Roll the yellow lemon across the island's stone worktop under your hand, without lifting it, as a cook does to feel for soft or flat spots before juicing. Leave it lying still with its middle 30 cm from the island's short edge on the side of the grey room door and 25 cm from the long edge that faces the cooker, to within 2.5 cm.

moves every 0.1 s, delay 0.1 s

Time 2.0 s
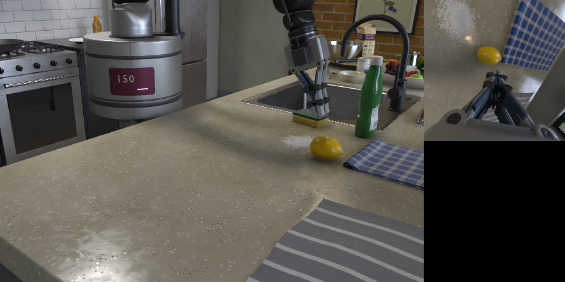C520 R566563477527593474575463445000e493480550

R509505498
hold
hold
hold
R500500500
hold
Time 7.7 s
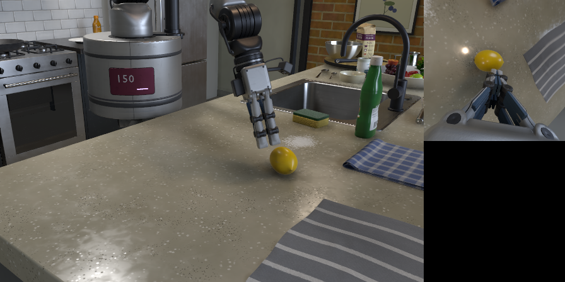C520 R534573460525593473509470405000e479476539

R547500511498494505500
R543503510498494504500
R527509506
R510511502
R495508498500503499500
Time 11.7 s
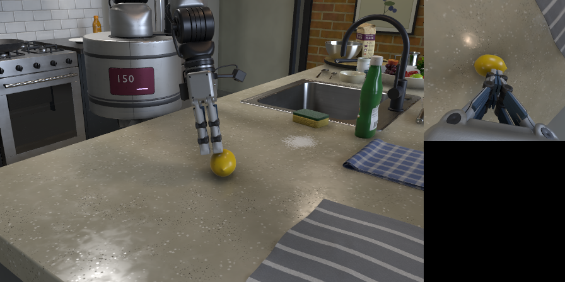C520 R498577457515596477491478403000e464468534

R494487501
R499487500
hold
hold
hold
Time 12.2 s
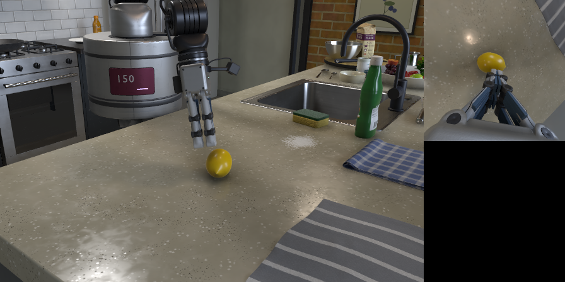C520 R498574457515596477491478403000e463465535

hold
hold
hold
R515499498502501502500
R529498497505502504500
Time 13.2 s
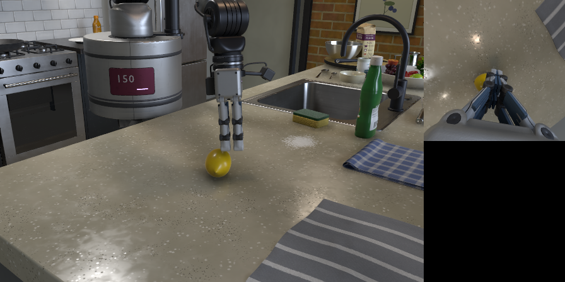C520 R513576455507599486490487401000e473486533

R487503501500499500500
R476502502500498500500
R467502502500498500500
R459503503500498500500
R455504502500498500500
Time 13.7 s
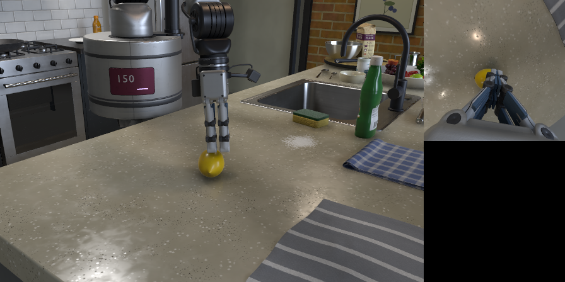C520 R499576456507599486493486401000e467476533

R453505502500498500500
R455504501500498500500
R464504501
R474503501
R486496500
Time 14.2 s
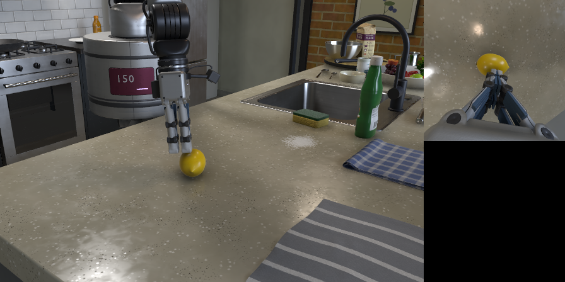C520 R482577457508599486494486401000e457468531

R494488501
R498487500
hold
hold
hold
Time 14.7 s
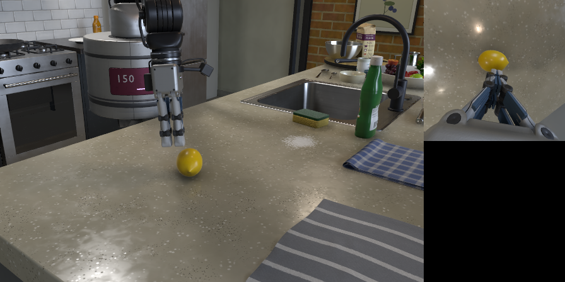C520 R481573457507599486495486401000e456465532

hold
hold
R517499500503498502500
R534499500506496504500
R546502501508494505500
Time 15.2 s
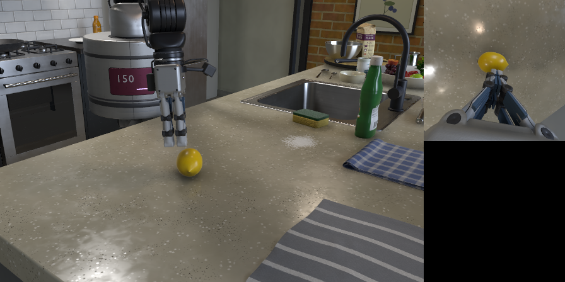C520 R487573457505599490497490401000e460470532

R542506501507495505500
R526510501
R510512501502499501500
R495508500500501499500
R486503499500502499500
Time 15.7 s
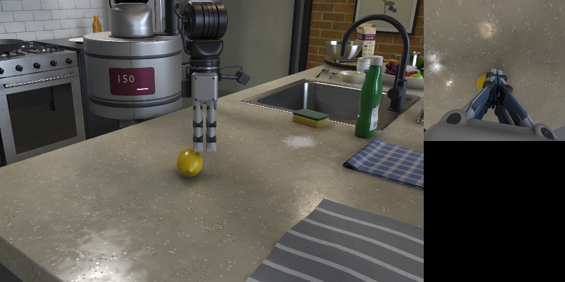C520 R498577457501600497502497400000e466485531

R474501499500503500500
R465502499500504500500
R456502499500505499500
R452503500500505499500
R452503501501504500500
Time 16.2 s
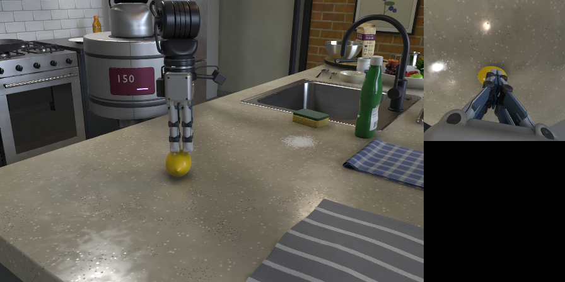C520 R481576457502600496495496400000e458476529

R455503501
R464504502
R474503502500501500500
R486496501
R494489500
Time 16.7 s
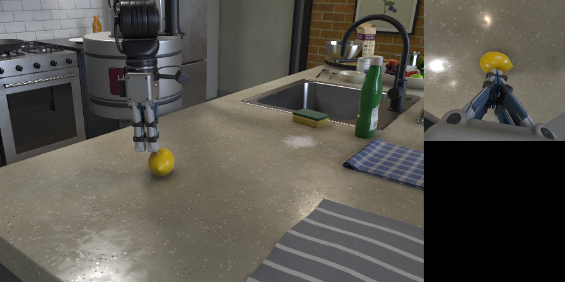C520 R465576457502600497493497400000e449470529

R499489500
hold
hold
hold
R500500500
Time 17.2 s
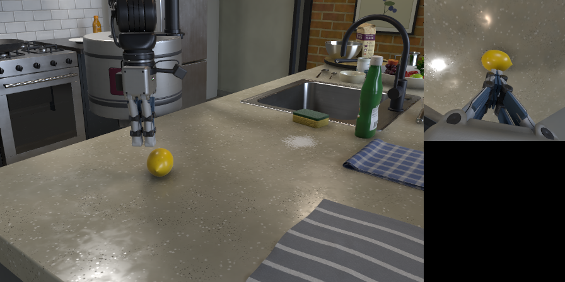C520 R465574457502600497493497400000e449468529

hold
R509499500
R524499499501500501500
R539500499502499501500
R544504498503499501500
R535509499502500501500
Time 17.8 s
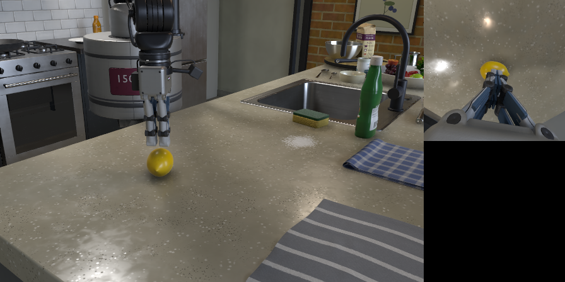C520 R477574457500600499493499400000e456475529

R518513499
R501511500
R490505501
R480500501
R469501502
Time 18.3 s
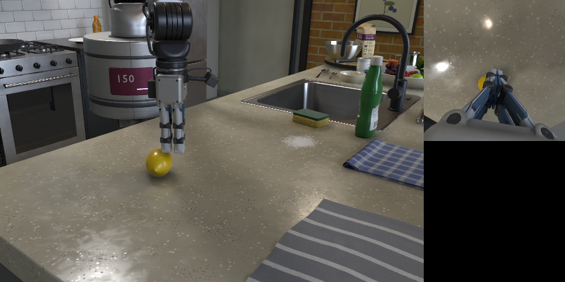C520 R479577457500600500493500400000e457478529

R460501502
R454501502
R451502502
R452503502
R459503502
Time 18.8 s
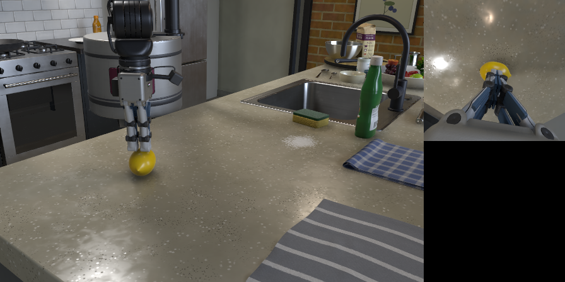C520 R458576458500600500493500400000e446471528

R471504502
R482504502
R490504501
R495499501
R498492501
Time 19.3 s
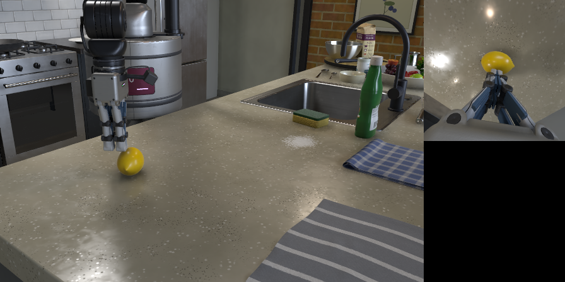C520 R449577458500600500493500400000e441469528

R499489501
R499491500
hold
hold
hold
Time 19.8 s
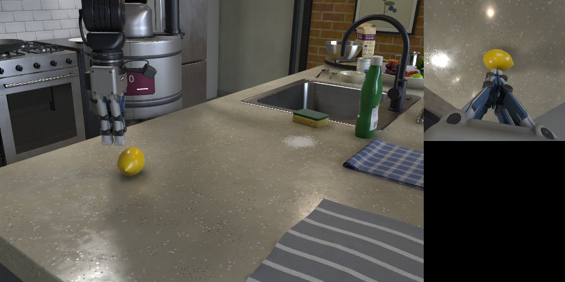C520 R448574458500600500493500400000e441467528

hold
R500487501500500500540
R500473503500500500540
R500461506500500500540
R499461511500500500540
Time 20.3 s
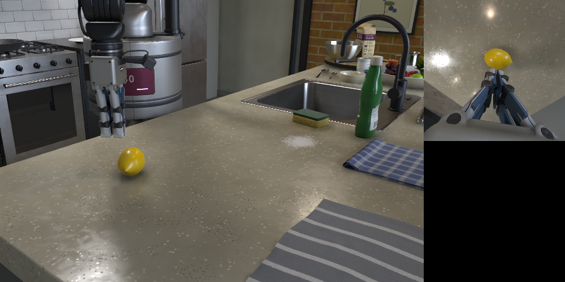C520 R448565460500600500493500400011e441460531

R498461514500500500540
R498463517500500500540
R497466520501500500540
R498470521501500500540
R498477519501500500540
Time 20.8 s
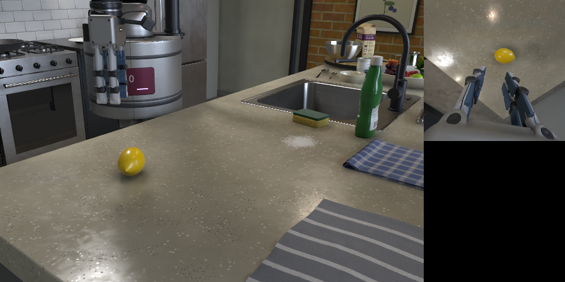C520 R447546469500600500493500400060e440444540

R498482517501500500540
R498488513501500500540
R499492509500500500540
R500496505500500500538
hold
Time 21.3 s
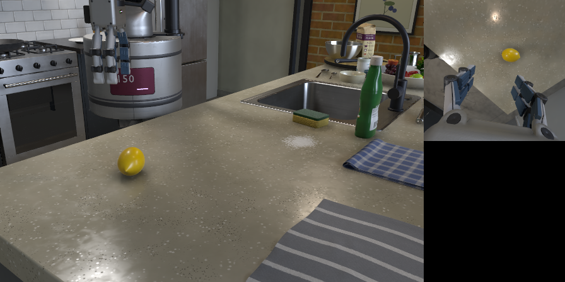C520 R447541474500600499493499400099e439437546

R500500500
hold
hold
hold
hold
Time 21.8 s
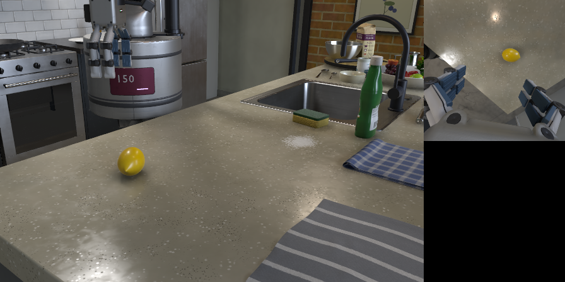C520 R447541474500600500493500400120e439437546

hold
hold
hold
hold
hold
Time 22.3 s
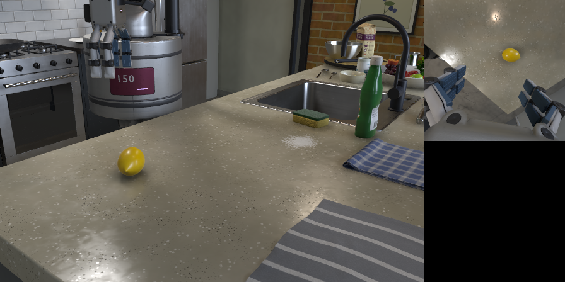C520 R447541474500600500493500400120e439437546

hold
hold
hold
hold
hold
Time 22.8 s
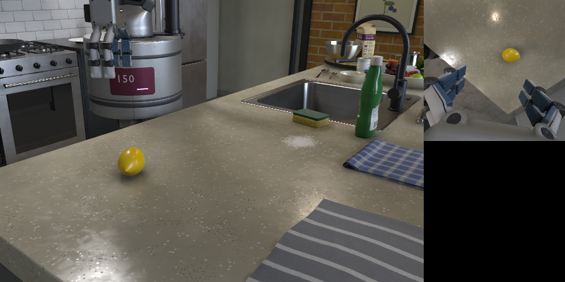C520 R447541474500600500493500400120e439437546

done
